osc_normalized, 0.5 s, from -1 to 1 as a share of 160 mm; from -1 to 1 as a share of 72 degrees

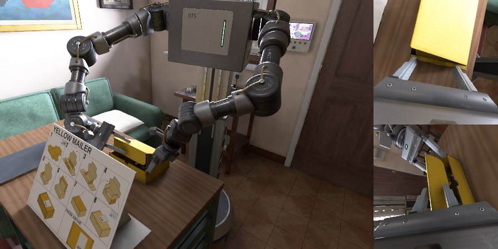R 488 -166 125, -31 83 -46, 68 -14 -72, 37. L 472 -19 78, -10 -47 -87, -98 20 0, 91. Base. Camera 1102 347 629, -83 -33 -46, -39 92 4

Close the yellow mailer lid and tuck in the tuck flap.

[0.035, -0.011, -0.078, -0.016, -0.081, 0.004, 0.47, 0.000, 0.000, 0.000, 0.000, 0.000, 0.000, -0.64, 0.000, 0.000, 0.000]
